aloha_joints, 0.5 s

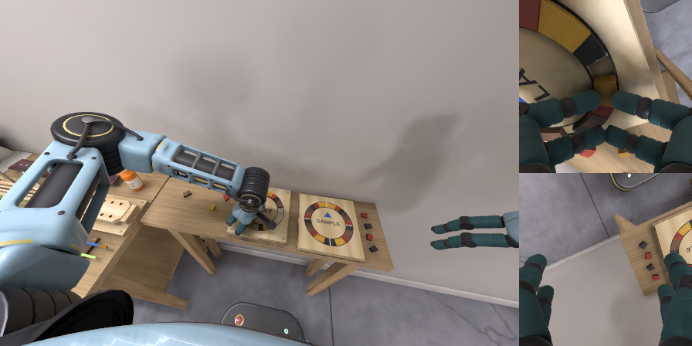R joints 107 103 -85 135 103 -108 -31, 294 -373 208, 0 1 -100, 42 91 1, 112, tips 19 -66 131, 19 66 131, -19 66 131, -19 -66 131. L joints 94 30 -113 118 -103 81 -119, 381 106 19, 10 19 -98, -87 49 0, 8, tips 19 12 109, 19 -12 109, -19 -7 108, -19 6 108. Torso joints 727. Base. Camera 130 12 545, 65 12 -75, 17 -98 0
[1.647, 0.521, -1.970, 2.056, -1.793, 1.406, -2.082, 0.07, 0.019, 0.012, 0.109, 0.019, -0.012, 0.109, -0.019, -0.007, 0.108, -0.019, 0.006, 0.108, 1.869, 1.793, -1.477, 2.350, 1.804, -1.884, -0.547, 1.00, 0.019, -0.066, 0.131, 0.019, 0.066, 0.131, -0.019, 0.066, 0.131, -0.019, -0.066, 0.131, 0.727, 0.000, 0.000, 0.000]

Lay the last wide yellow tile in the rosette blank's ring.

[1.646, 0.531, -1.978, 2.058, -1.804, 1.396, -2.120, 0.00, 0.019, 0.009, 0.107, 0.019, -0.006, 0.105, -0.019, -0.003, 0.105, -0.019, 0.003, 0.106, 1.869, 1.790, -1.476, 2.350, 1.805, -1.884, -0.544, 1.00, 0.019, -0.066, 0.131, 0.019, 0.066, 0.131, -0.019, 0.066, 0.131, -0.019, -0.066, 0.131, 0.726, 0.000, 0.000, 0.000]
